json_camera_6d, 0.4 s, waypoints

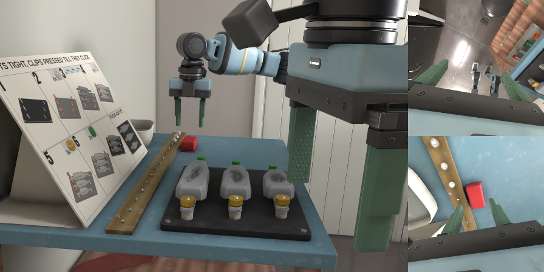R -40 -40 1025, -3 97 26, 99 6 -10, 54. L 102 49 299, -3 97 25, -16 -26 95, 110. Base. Camera 303, 3 -97 -25
{"right": {"position": [-0.040, -0.040, 1.025], "rotation": [0.114, -0.250, 0.961, 0.993, 0.059, -0.102], "gripper": 0.054}, "left": {"position": [0.102, 0.049, 0.299], "rotation": [-0.987, 0.010, -0.159, -0.156, -0.257, 0.954], "gripper": 0.110}, "base": [0.000, 0.000, 0.000]}

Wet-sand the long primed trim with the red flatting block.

{"right": {"position": [-0.042, 0.014, 1.039], "rotation": [0.114, -0.251, 0.961, 0.993, 0.060, -0.103], "gripper": 0.054}, "left": {"position": [0.102, 0.049, 0.300], "rotation": [-0.987, 0.010, -0.159, -0.156, -0.256, 0.954], "gripper": 0.110}, "base": [0.000, 0.000, 0.000]}
